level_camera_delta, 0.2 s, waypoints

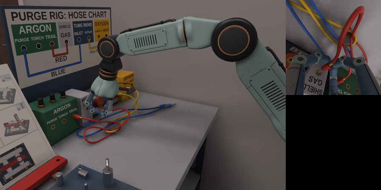R -145 359 726, -22 97 9, -38 0 -93, 5, tips 0 -17 134, 2 3 130, -9 5 130. Base. Camera 419, 1 36 93, 100 -2 0

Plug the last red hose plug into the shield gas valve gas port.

R495501501500500500497t500519486i484489485m517490486
